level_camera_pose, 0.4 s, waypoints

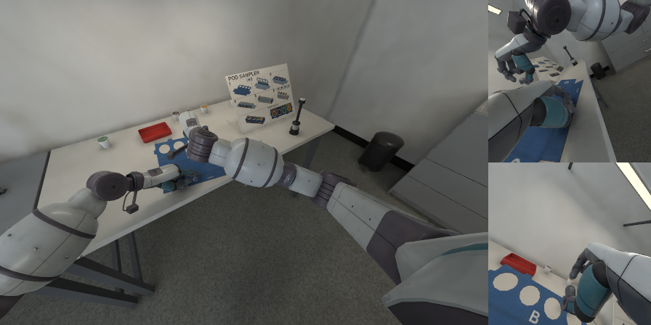R -233 404 592, -24 75 61, -28 -66 70, 6, tips 25 40 133, 26 79 135, 9 54 84. L -254 549 406, 23 94 25, -64 34 -69, 0, tips 44 -95 117, 40 -132 151, 7 -50 80. Base. Head -23 45. Camera 539, 0 71 70, 100 0 0
R442601398476575561472434570006t500500500i500500500m500500500 L437637352523594525436534431000t500500500i500500500m500500500 B500500500 E500500

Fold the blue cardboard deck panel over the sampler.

R441606402485591538466459585028t499485501i498513500m500500507 L436639352520595523435531431000t500501501i498514503
